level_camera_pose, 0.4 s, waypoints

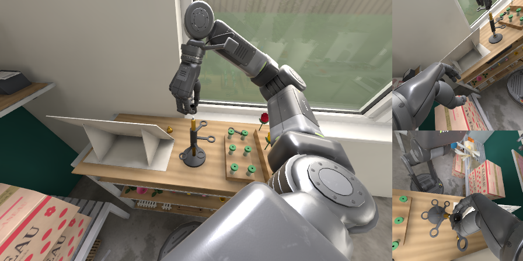R -10 268 363, 17 96 22, -57 28 -77, 19, tips 14 29 124, 24 62 125, 6 66 126, -10 43 56, -22 42 51. L -430 188 9, 0 100 0, -17 0 -99, 46, tips 15 -16 124, 24 -77 126, 6 -77 125, -10 -40 66, -22 -39 60. Base. Head -35 47. Camera 589, 0 73 69, 100 0 0
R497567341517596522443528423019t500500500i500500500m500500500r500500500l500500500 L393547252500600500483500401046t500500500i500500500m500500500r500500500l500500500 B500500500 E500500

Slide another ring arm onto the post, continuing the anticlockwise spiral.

R497570340516596523445527421004t502518494i499493498m500488495 Lt500499501m500499501
